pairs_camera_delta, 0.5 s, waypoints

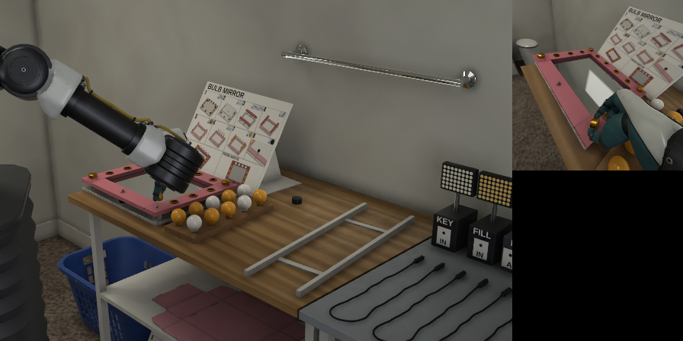R -263 63 1903, -35 85 39, 24 -32 91, 11, tips 15 28 124, 15 63 125, 7 45 63, -10 42 57, -22 41 51. Base. Camera 779, -1 -94 -34

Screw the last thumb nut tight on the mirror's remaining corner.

position x=-21 y=-9 z=+15 rotation rx=-5.6 ry=+7.2 rz=-24.8 grip=-11 thumb thumb_x=+1 thumb_y=+10 thumb_z=-3 index index_x=+2 index_y=-10 index_z=-3 middle middle_x=+0 middle_y=+0 middle_z=+0 ring ring_x=+0 ring_y=+0 ring_z=+0 little little_x=+0 little_y=+0 little_z=+0 | base forward=+0 left=+0 turn_left=+0.0
